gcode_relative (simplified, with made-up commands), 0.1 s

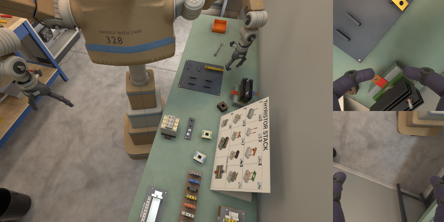R 314 -352 290, 0 0 -100, 0 100 0, 126, tips 0 -74 146, 0 74 147. L 60 572 144, 0 0 -100, -36 93 0, 39, tips 0 29 131, 0 -27 131. Base. Camera 773 87 918, -51 6 -86, 12 99 -1

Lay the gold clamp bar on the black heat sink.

T2 G91 G1 X-10.3 Y-4.2 Z-5.4 A0.0 B0.0 C3.9 S39.0
T2 M100 (thumb) 0.0 1.1 -3.0
T2 M100 (index) 0.0 -8.4 1.9
